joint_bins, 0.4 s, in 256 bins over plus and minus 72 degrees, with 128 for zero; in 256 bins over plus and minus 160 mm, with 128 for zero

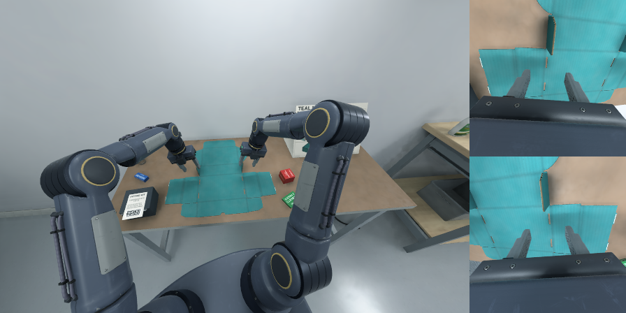R joints 5 30 -6 92 -4 53 6, 505 -261 112, 7 22 -97, -24 -94 -23, 60. L joints -16 56 4 64 -10 66 9, 573 4 112, -5 -22 -97, -25 -94 23, 60. Torso joints 545. Base. Head -20 46. Camera 48 -28 699, 65 -24 -73, -34 -94 0

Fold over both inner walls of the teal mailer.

133 124 118 143 115 116 125 139 133 120 119 148 118 115 125 139 128 128 128 128 128 128
